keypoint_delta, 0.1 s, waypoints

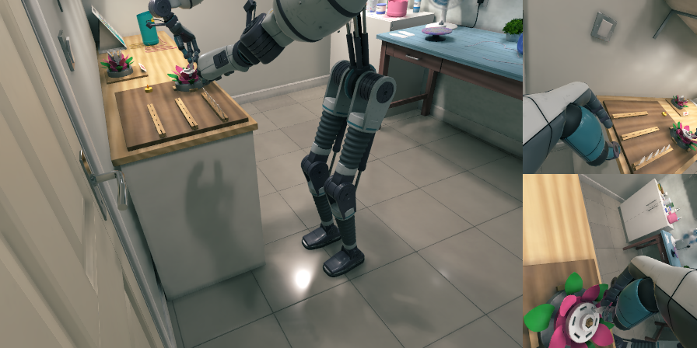R -365 459 1686, 22 89 -40, 53 23 82, 0, tips 22 47 153, 34 64 155, 9 66 154. L -148 318 995, -10 57 82, 96 -14 22, 16, tips 22 -32 153, 23 -83 155, 9 -55 92. Base. Camera 1398, -4 56 83, 100 7 0

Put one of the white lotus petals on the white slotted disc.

R496504504503497495503498494t501505499i499497499m500497499 L500501500504497502495499500t500500500i500500501m500500500 B500500500
